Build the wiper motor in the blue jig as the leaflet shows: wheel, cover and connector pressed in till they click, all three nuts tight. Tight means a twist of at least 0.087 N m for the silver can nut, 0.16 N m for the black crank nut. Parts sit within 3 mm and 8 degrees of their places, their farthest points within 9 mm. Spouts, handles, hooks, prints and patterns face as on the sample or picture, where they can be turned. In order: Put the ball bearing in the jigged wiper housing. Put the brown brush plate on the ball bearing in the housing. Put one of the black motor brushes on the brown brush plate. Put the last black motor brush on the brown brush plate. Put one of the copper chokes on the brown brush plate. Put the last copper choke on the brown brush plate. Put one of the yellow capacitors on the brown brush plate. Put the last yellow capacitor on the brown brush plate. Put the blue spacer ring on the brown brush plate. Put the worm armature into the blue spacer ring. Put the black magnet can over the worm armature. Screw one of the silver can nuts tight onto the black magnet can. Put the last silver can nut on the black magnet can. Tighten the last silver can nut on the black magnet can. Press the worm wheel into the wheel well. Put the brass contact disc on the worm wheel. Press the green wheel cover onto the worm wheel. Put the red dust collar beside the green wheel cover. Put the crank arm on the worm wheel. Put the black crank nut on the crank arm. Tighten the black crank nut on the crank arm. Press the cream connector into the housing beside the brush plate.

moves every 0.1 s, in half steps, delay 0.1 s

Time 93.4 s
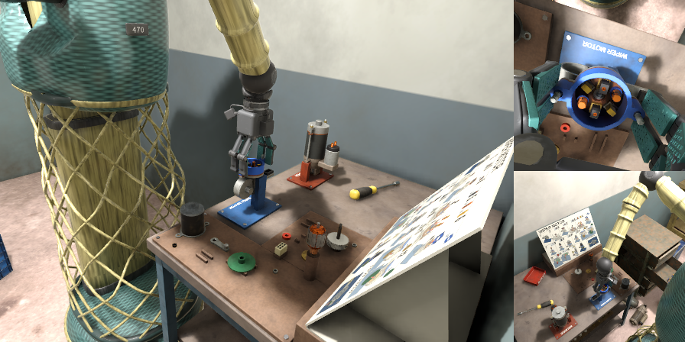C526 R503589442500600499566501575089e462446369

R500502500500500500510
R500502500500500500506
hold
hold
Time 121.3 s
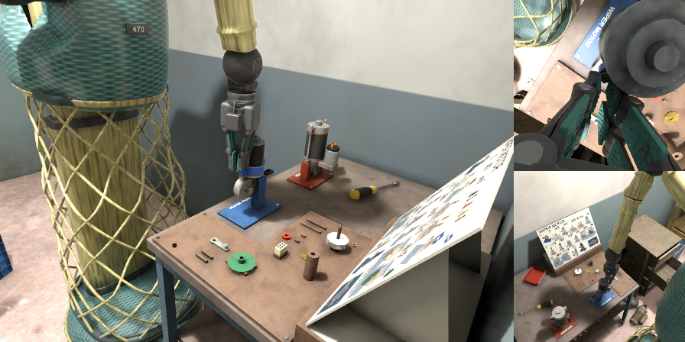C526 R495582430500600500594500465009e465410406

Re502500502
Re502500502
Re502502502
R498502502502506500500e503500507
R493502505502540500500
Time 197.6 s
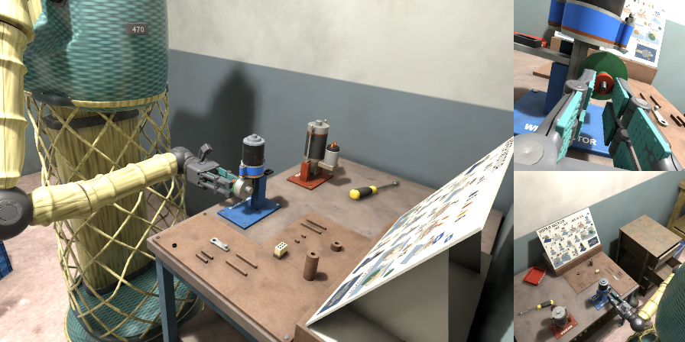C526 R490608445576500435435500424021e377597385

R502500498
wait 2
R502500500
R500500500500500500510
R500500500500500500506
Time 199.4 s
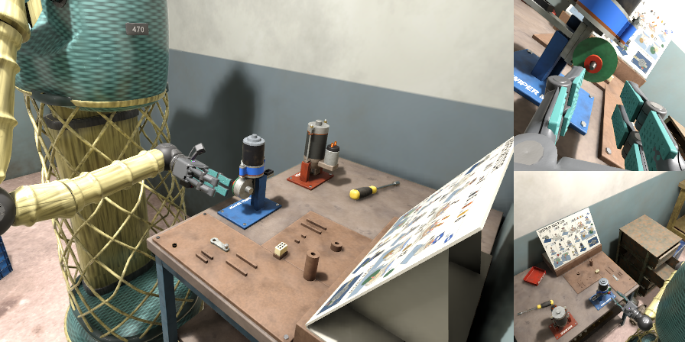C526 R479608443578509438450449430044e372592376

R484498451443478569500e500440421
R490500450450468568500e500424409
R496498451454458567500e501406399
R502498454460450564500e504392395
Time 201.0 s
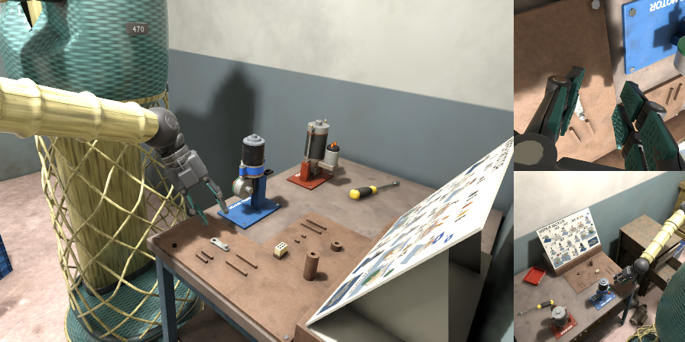C526 R480607412546589500583457536044e391507323

R507500481493472529500e562420503
R509502481493472529500e562426507
R507502483493474527500
R507502483493474527500
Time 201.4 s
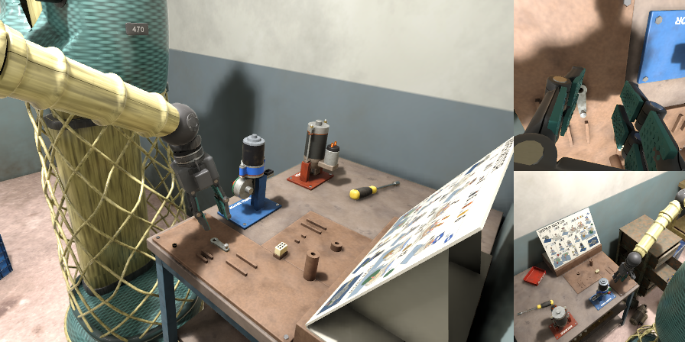C526 R481608408527596503581476554044e403491324

R507506483493472527500
R507508483493472527500
R507510483493474527500e564462527
R504516487494480521500e551482523
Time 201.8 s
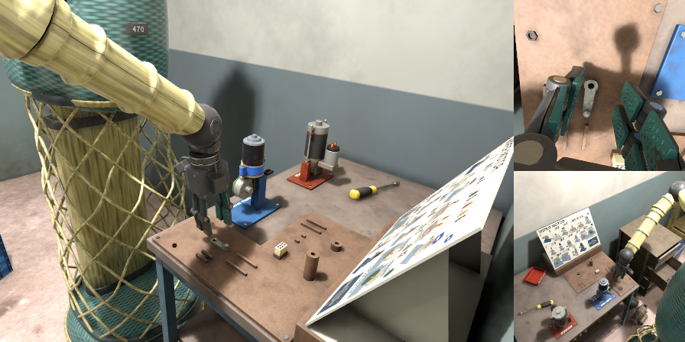C526 R482610404507600502571494570044e417480329

R504520490495486515500e536500516
Re519506509
R500504500500498502500
R500500500
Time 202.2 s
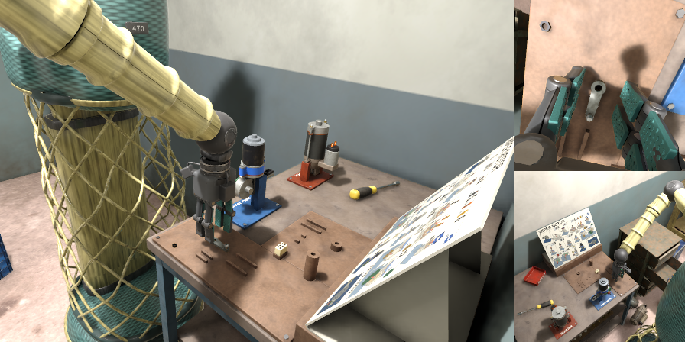C526 R483612402500600500566500575044e422480331

hold
hold
R500500500500500500483
R500508500
R498518500
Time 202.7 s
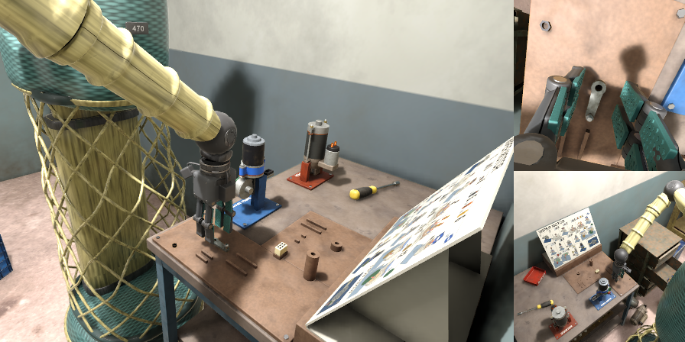C526 R483613402500600500566500575032e422480331

R500526500
R500528500
R500520502
R500510500
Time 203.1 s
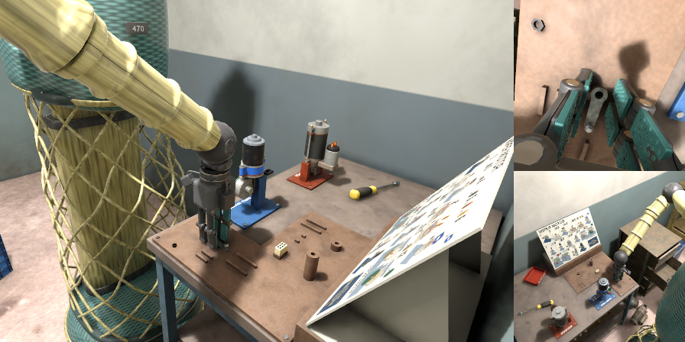C526 R483618402500600500566500575027e423484331

hold
hold
R500500500500500500473
hold
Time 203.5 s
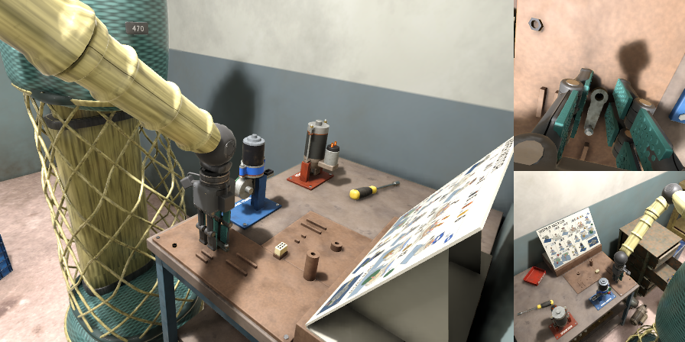C526 R483619402500600500566500575021e423484331

hold
hold
hold
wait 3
R500484502
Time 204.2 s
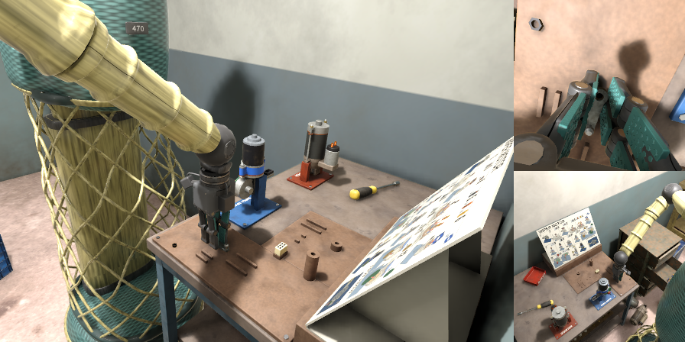C526 R483619402500600500566500575015e423484331

R499468504500502498500
R498462510504510490500
R497468516507520481500
R497480520508526475500e438526471
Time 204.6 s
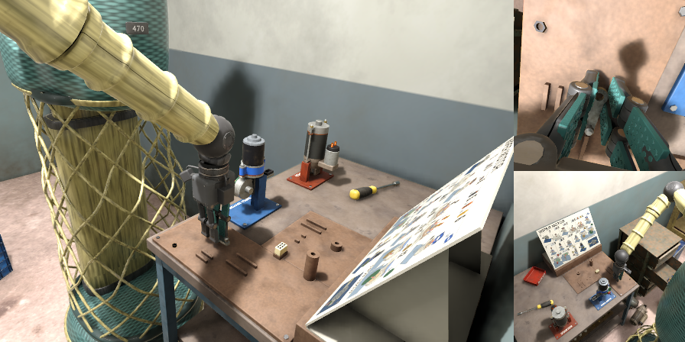C526 R483612404507600502571494570015e417481329

R494490521511528473500
R493494527514536468500e410576470
R493494531517544460500
R490498533516546456500e396606482
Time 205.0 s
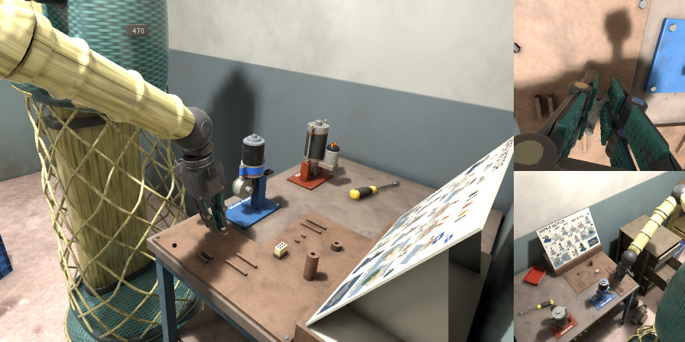C526 R482610409527596506582474551015e400496323

R493498531515544458500
R495496532515542462500
R493496531515540462500
R493496529515540462500
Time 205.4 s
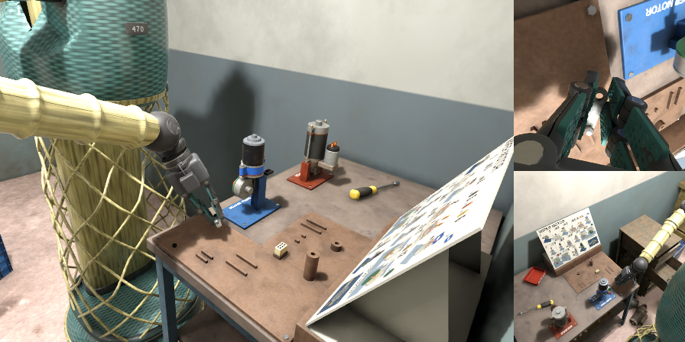C526 R480609415554584502582446520015e382518324

R491496529515542462500
R493496529513542460500e436620542
R493496529513540460500e441618549
R493496531515542460500
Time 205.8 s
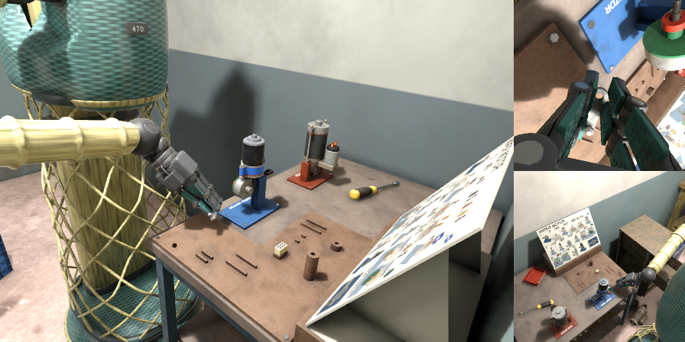C526 R479608421575566491565425490015e369542332

R492496533517544458500
R492496535520546455500
R491496539521548451500
R492496543525552448500e484624603
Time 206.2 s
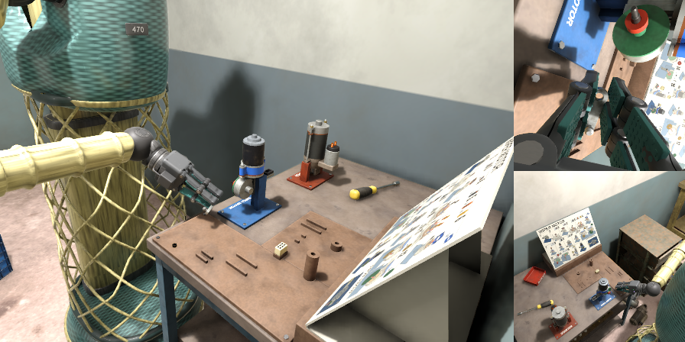C526 R477606429586540469526412459015e363565347

R494494548532554443500e492626618
R495496552539554438500e499616624
R497496554543550438500e507602625
R501498551544538443500e507578609
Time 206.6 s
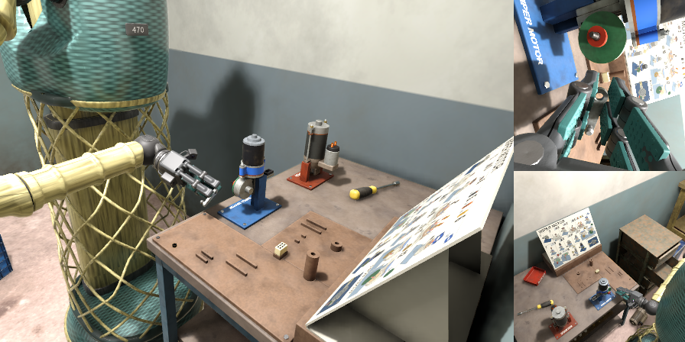C526 R476605437583518446477424439015e363589371

R506500546543526449500e508556585
R510500536538514456500e506536558
R512500526530506467500e506524538
R513500520525502472500e505516527
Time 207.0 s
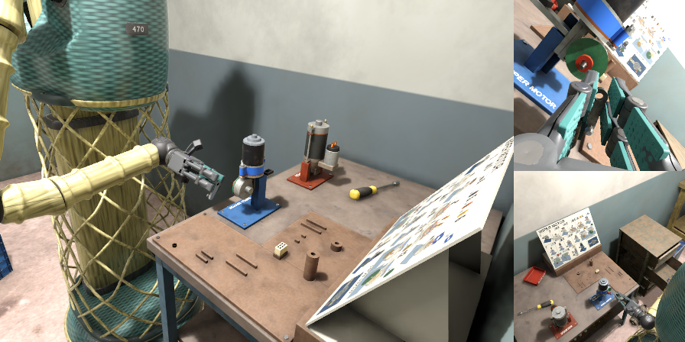C526 R478604446577507436444460428015e364598385

R511500520525502472500
R513500519525502472500
R516500515523504472500
R519500507518502477500
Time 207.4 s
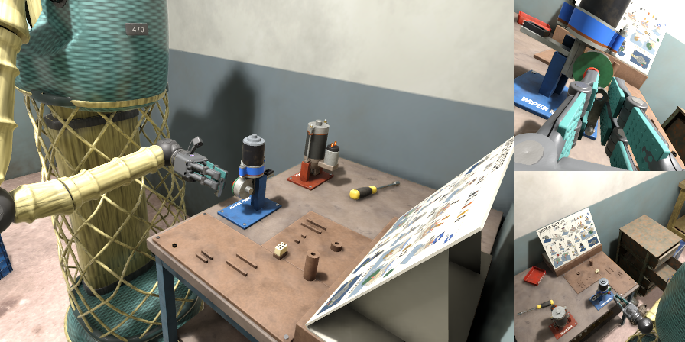C526 R481604450577502436436486424015e366600390

R520500499513502484500
R517498497510500492500
hold
R500500498500500500500
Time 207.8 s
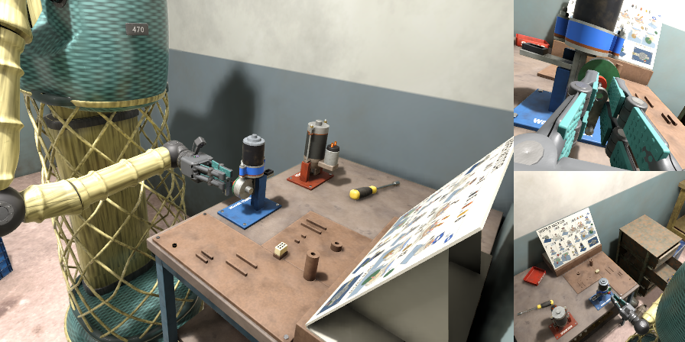C526 R484604450576500435435500424015e368601391

hold
hold
hold
R507498497
R511498494500500498500
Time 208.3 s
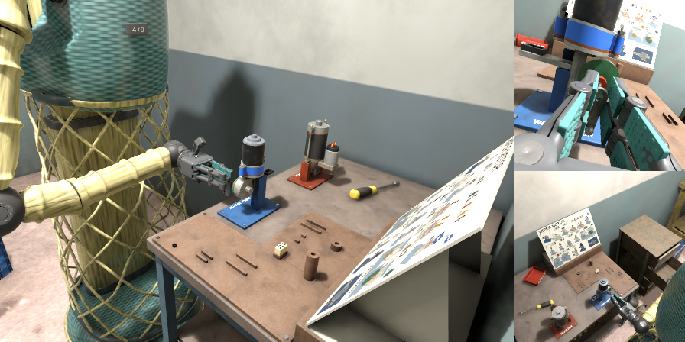C526 R484604449576500435435500424015e368601391

R514498490e502500502
R512500490
R512500492
R512500490
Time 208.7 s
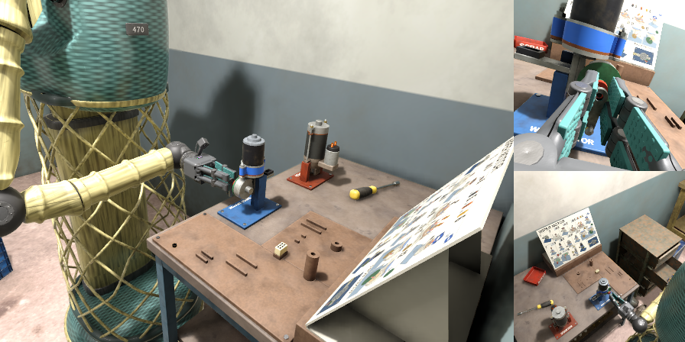C526 R487604447576499435435500424015e369600390

R512500490
R510500492
hold
R502500498
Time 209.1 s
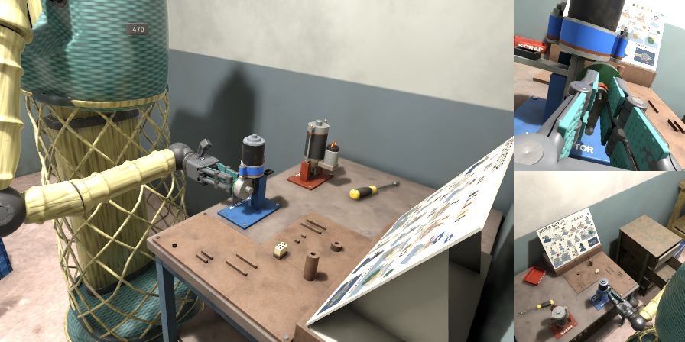C526 R489604446576500435435500424015e370600390

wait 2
R500500500
R500500500500500500510
R500500500500500500506
hold
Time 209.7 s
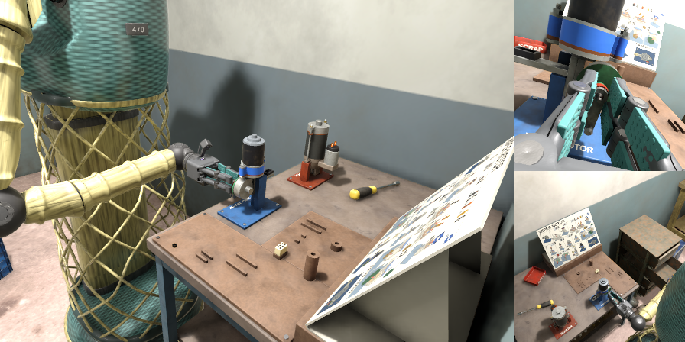C526 R489604445576499435435501424023e370600389

R500500502
R497500504
R488500510
R475500514500500502503
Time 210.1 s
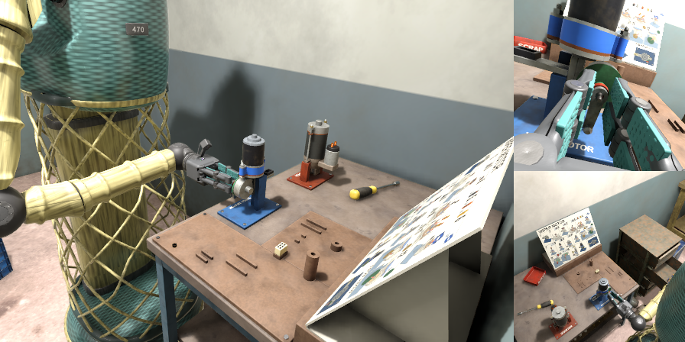C526 R488604446576499435435501424021e369600390

R458498495500500512500
R445496464500498524500e446480462
R444496427505494541500e429458431
R448500404512490557500e424442414
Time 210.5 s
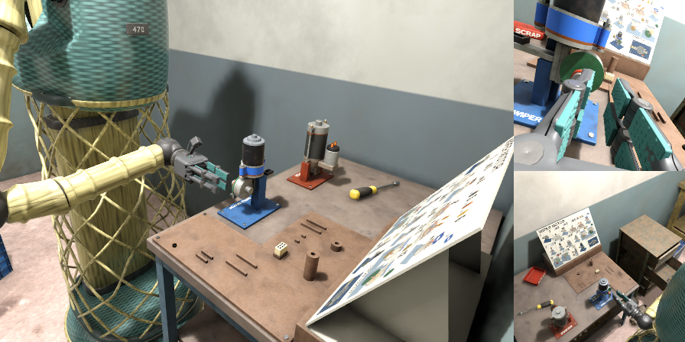C526 R477604440576514436437490423024e359596382

R459502408520488560500e429440421
R468506425527488557500e449442430
R472506436527488555500e472440430
R475506443527488553500e488440431
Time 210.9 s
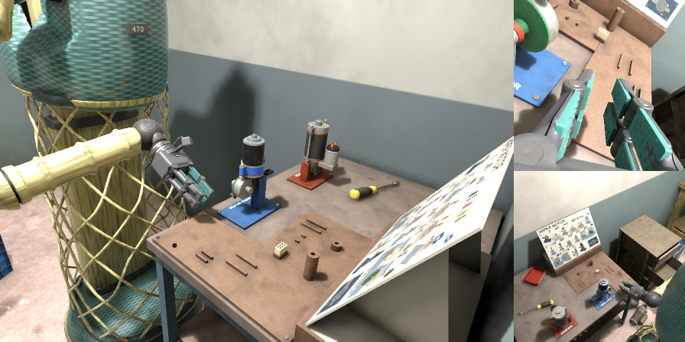C526 R469605422566556450452480415024e347582366

R477508447530488552500e495440434
R476508449530488550500e501440437
R478508450530488552500e506440440
R480506454528490548500
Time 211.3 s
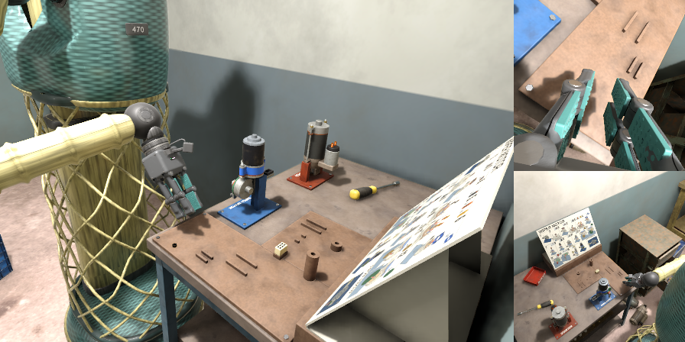C526 R464607411544585470467484407024e346569352

R484506461523492541500
R487508467520494534500
R487508469519494532500
R487512469519494532500e511480484
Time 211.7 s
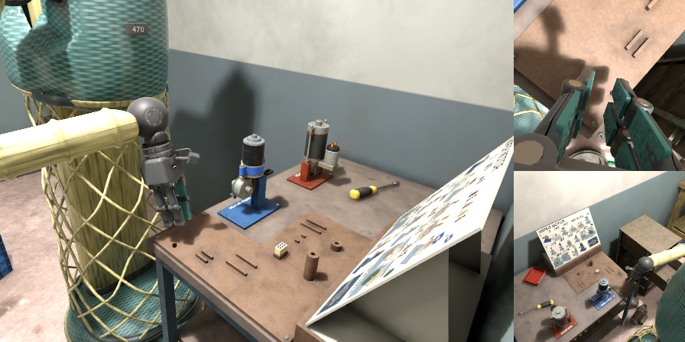C526 R460608403521597487476492403024e348561345

R487516469517492531500e512486488
R488520474516494527500
R493524483511496520500
R496522489506498511500
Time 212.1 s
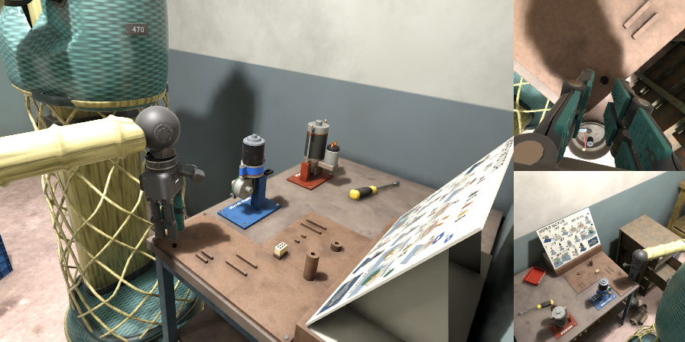C526 R458612398502600499481499402024e350558343

hold
R500502500
hold
hold
R500506500500494500496
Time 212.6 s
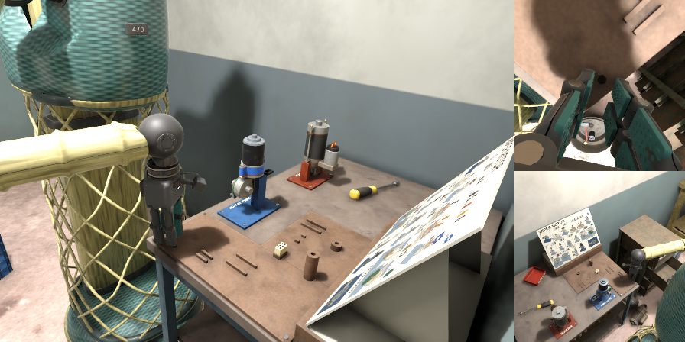C526 R458614397500600500482500402024e350558343

R500512500500488500500
R500520500500488500500
R500522502
R500518502500498500500e499510508
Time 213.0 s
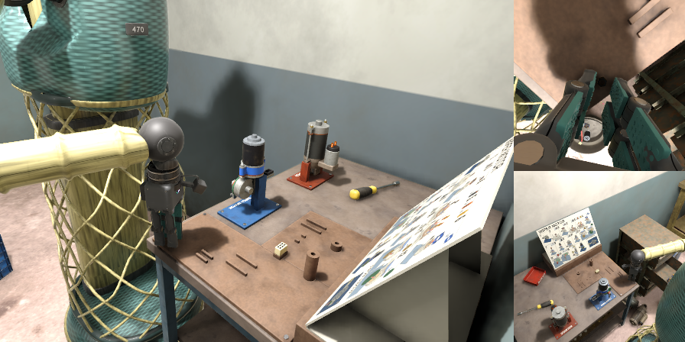C526 R458617397500600500488500401020e350558343

hold
R500502500
hold
R502502500500500500480
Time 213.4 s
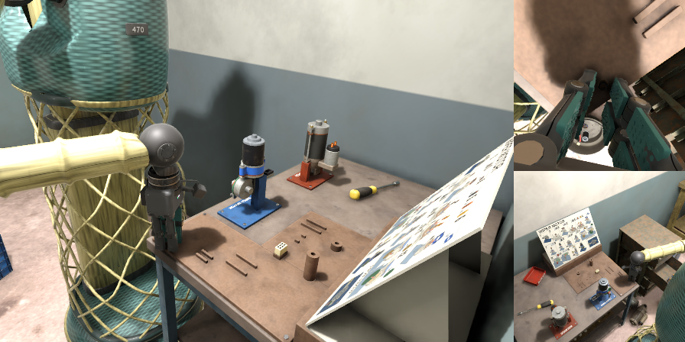C526 R458618397500600500489500401020e350559343

hold
hold
R500500502
hold
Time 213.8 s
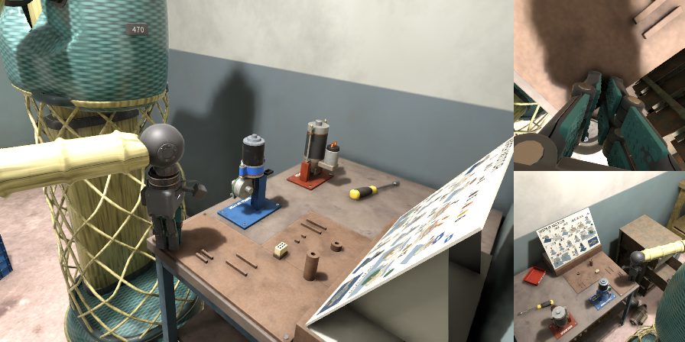C526 R458619397500600500489500401009e350559343

hold
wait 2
R500486500
R502472502498500500500
R507464509492498490500
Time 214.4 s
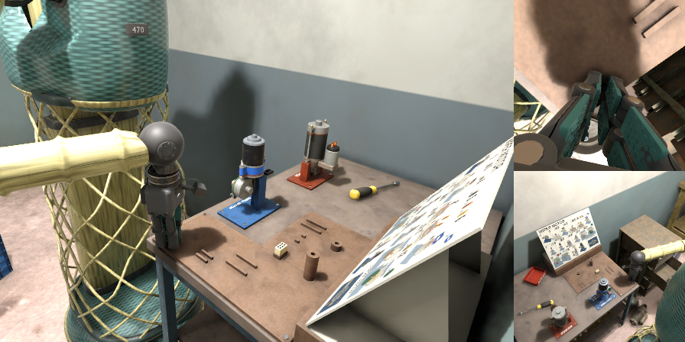C526 R458616397500600499489500401009e351558343

R509468520483498481500
R510478526476500474500e496516513
R513490531471500469500e499524518
R516498537466498464500e505522517
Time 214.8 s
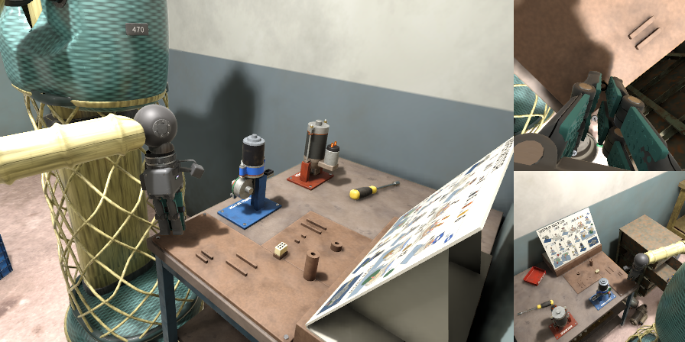C526 R460611402518597483488485402009e350560344

R521498542461498457500e508530524
R520496546459498454500e506544536
R520496548459498454500e507554542
R520496548459498454500e510556546
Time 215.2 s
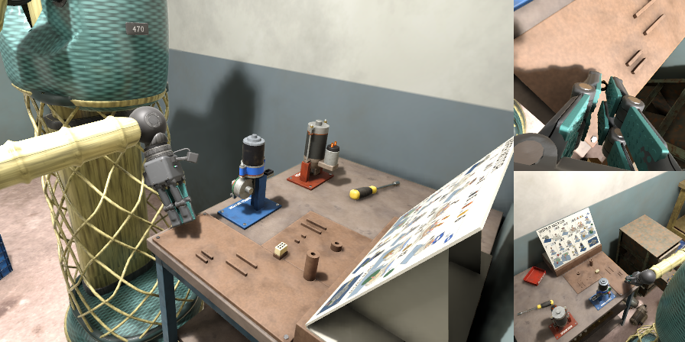C526 R464610411547578458481462409009e352569351

R521496554457496454500e517558552
R524494563457496454500e529558556
R526494570457498454500e540560560
R532494587457498454500e556566573
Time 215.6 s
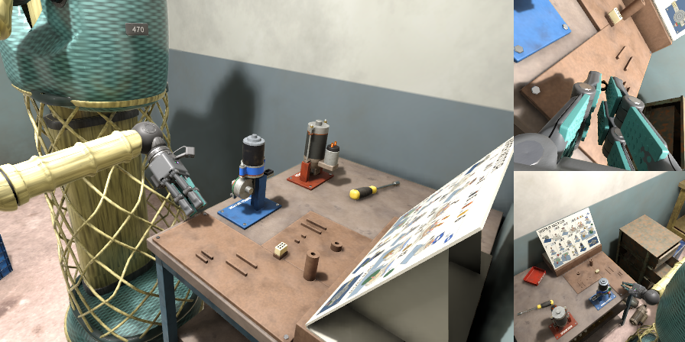C526 R470608424568543440467445423009e358581362

R538494606457498456500e577568584
R542494609461498465500e581562585
R544494597470498474500e561554584
R540496560482498485500e539534557
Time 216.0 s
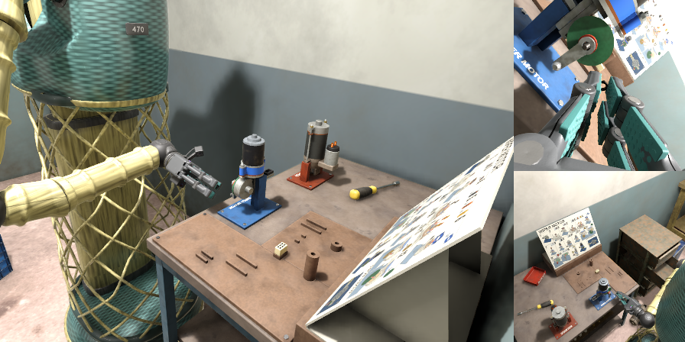C526 R478607445575506434452436440009e374594380

R532498524491498492500e526512525
R520500503496498497500
hold
hold
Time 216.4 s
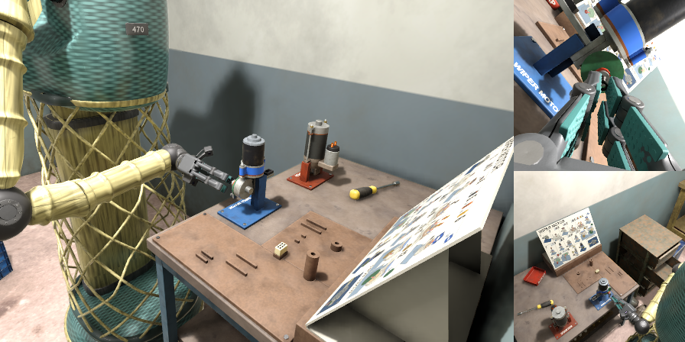C526 R483607448576500435450436442009e377596383

hold
R505500495
R512500490
R512500490
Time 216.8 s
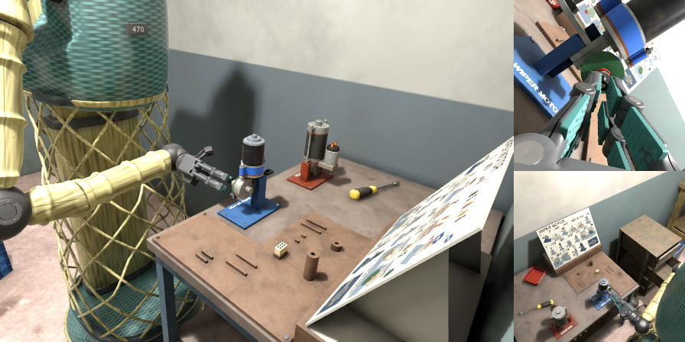C526 R484607447576500435450436442009e378596383

R509500493
R507500495
R507500493
hold
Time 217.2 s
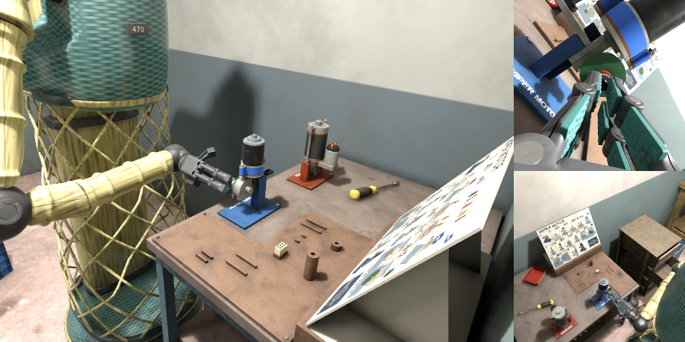C526 R486606446576500435450436442009e379595382

hold
R502500498500500500510
R502500498500500500505
hold
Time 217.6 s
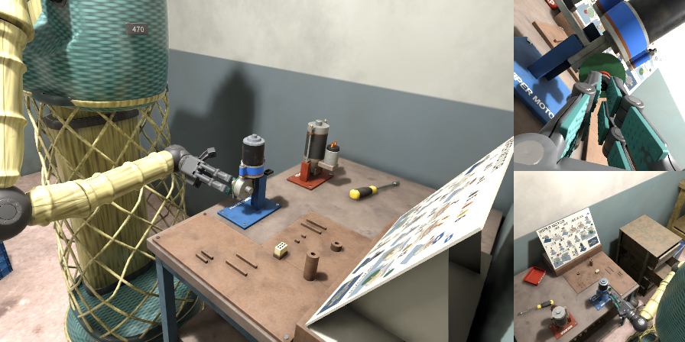C526 R486606445576500435450436442014e379595382

R500500502
hold
R504492503
R510482504
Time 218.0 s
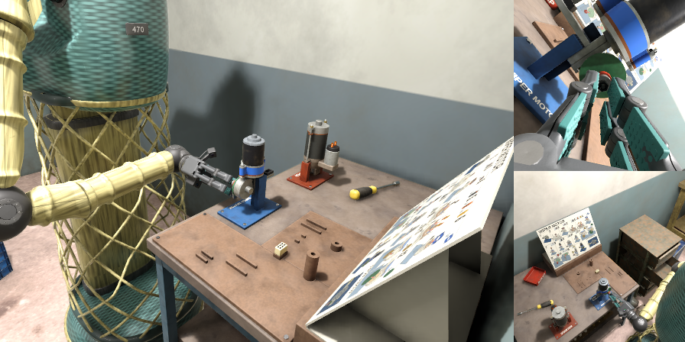C526 R486606446576500435450436442014e379595382

R512474510
R515472517
R515470519e517506517
R513470519
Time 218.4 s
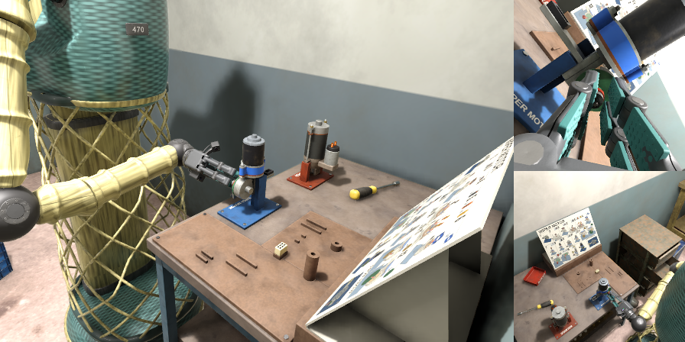C526 R489600449576500435450436442015e383595384

R510484514
R507504509
R495528493
R481540478
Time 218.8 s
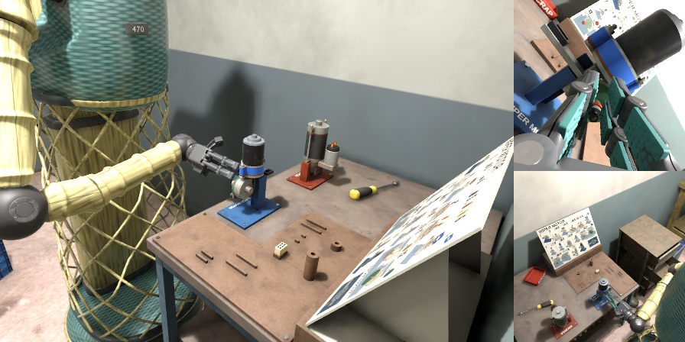C526 R490600450576500435450436442015e384596385

R480530476500500500500
R488504486
R507474507
R520460524e523508518
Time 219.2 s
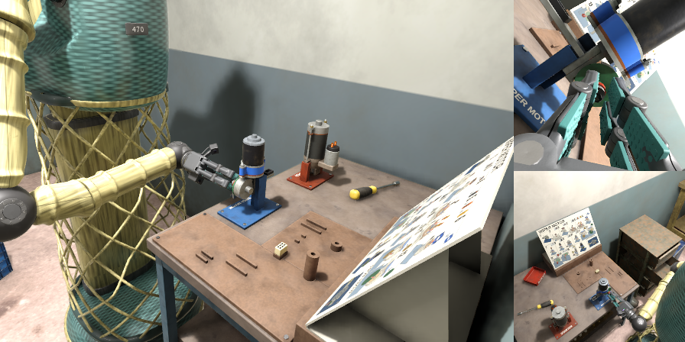C526 R488602447576500435450435442015e382595382

R520470526
R508498514
R493528493
R482540477
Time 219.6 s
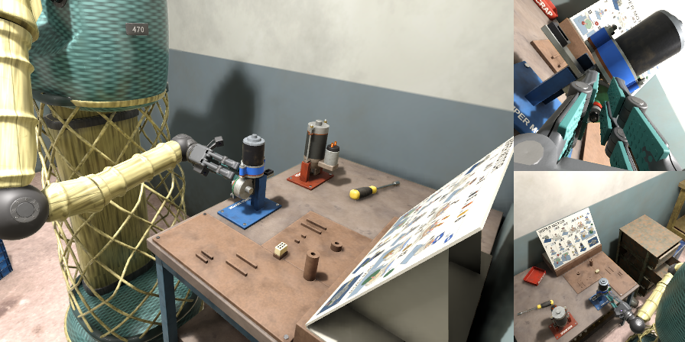C526 R489601449575499434450436442015e384596385

R480530476
R488504486
R507474507
R520460524e523506518
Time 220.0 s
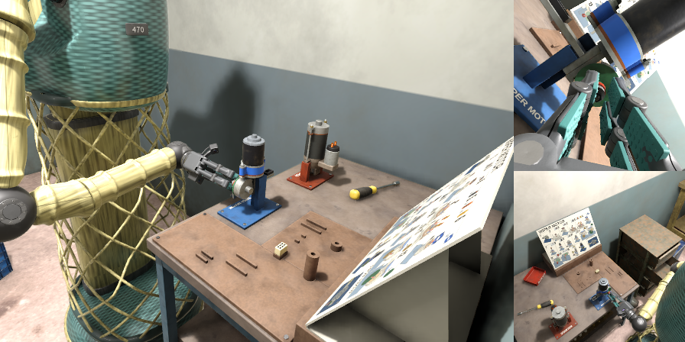C526 R488602447576500435450435442015e382595382

R520470524
R510498514
R493528493
R482540477
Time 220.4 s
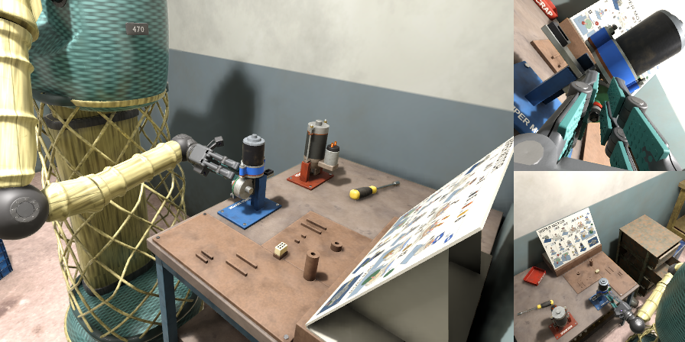C526 R489601449575499434450436443015e384596385

R480528476
R490502488
R507474507
R519462522e523506518
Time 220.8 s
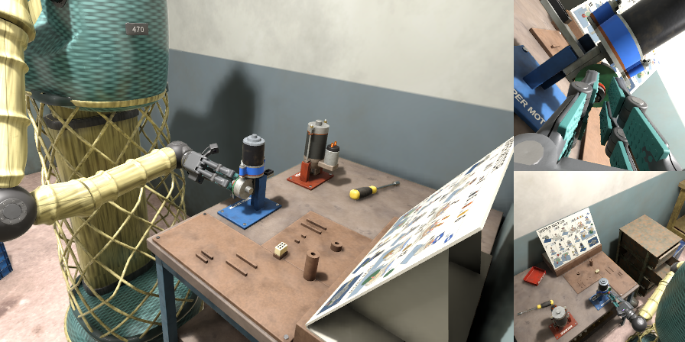C526 R488602447576500435450435442015e382595383

R520470524
R510498514
R493528495
R482540477
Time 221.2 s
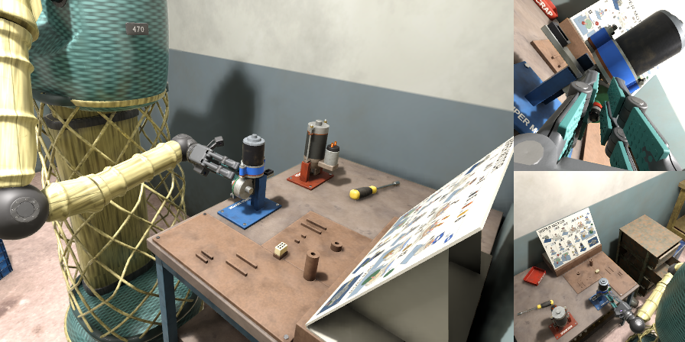C526 R490600450575500434450436442015e384596385

R480530476
R488504486
R507474507
R520460524e523508518
